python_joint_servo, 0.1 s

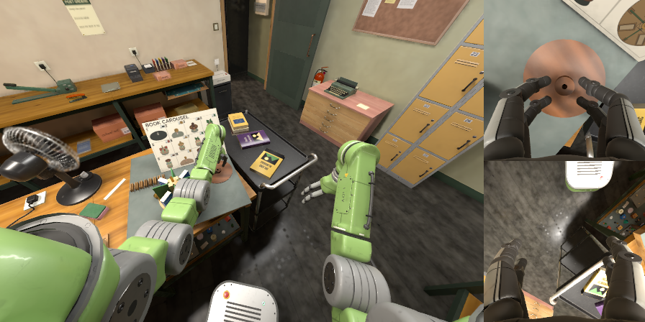R joints 7 -25 97 45 109 161 12, 469 -247 215, 0 0 -100, 0 100 0, 126, tips 18 -74 147, 18 74 147, -18 74 147, -18 -74 147. L joints 3 35 25 37 137 115 -68, 662 252 88, 5 9 -99, 90 -44 0, 42, tips 19 29 147, 18 -28 147, -18 -29 147, -18 29 147. Torso joints 844. Base. Head 10 48. Camera 112 14 789, 66 12 -75, 17 -98 0
right.servo_j([0.129, -0.431, 1.688, 0.789, 1.902, 2.802, 0.202])
right.gripper.move(0.126)
right.move_thumb(0.018, -0.074, 0.147)
right.move_index(0.018, 0.074, 0.147)
right.move_middle(-0.018, 0.074, 0.147)
right.move_ring(-0.018, -0.074, 0.147)
left.servo_j([0.054, 0.611, 0.430, 0.653, 2.386, 2.005, -1.178])
left.gripper.move(0.042)
left.move_thumb(0.019, 0.029, 0.147)
left.move_index(0.018, -0.028, 0.147)
left.move_middle(-0.018, -0.029, 0.147)
left.move_ring(-0.018, 0.029, 0.147)
torso.move(0.844)
base.move(0.000, 0.000, 0.000)
head.move(0.174, 0.839)

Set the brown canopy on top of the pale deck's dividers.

left.servo_j([0.054, 0.622, 0.400, 0.646, 2.406, 1.968, -1.156])
left.gripper.move(0.041)
left.move_index(0.018, -0.029, 0.147)
left.move_ring(-0.018, 0.029, 0.146)
